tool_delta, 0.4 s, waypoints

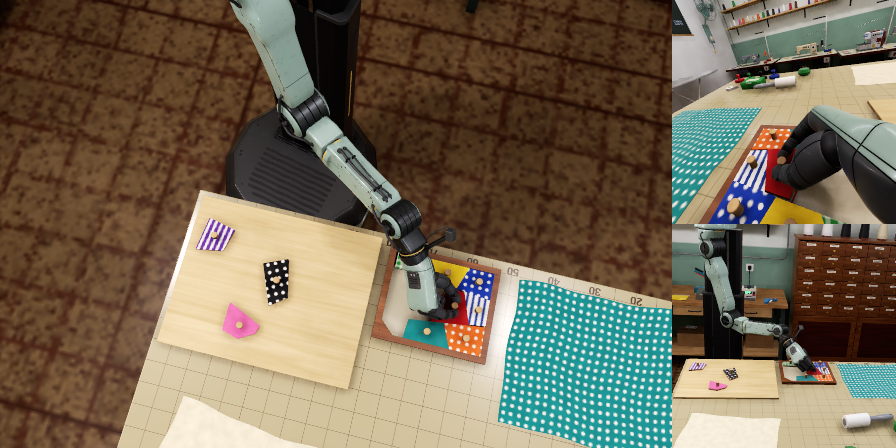R 283 1378 184, 68 71 -19, -28 1 -96, 3, tips 19 40 150, 22 71 151, 8 52 84, -13 49 74. Camera 1411, 1 96 27, 100 -1 0

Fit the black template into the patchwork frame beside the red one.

R514500485500500500514t500490500i498511500m500500503r500499504
